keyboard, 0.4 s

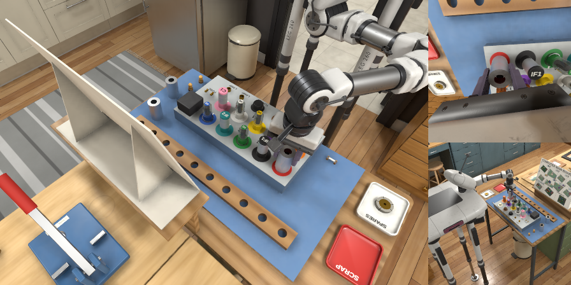R 182 593 394, 0 100 0, -85 0 52, 39. Base. Camera 1572, 0 80 59, 100 0 0

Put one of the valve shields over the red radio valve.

> d1 f4 w1 x10
